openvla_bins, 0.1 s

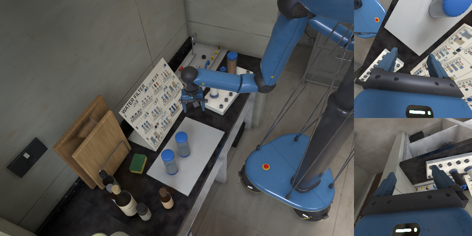R 591 -383 1459, -10 45 89, -61 67 -41, 94. L 84 -48 1309, 14 59 79, -99 9 11, 78. Base. Camera 1988, -13 -60 -79

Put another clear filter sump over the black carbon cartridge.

128 128 128 128 128 128 255 119 142 120 127 121 119 212 128 128 128
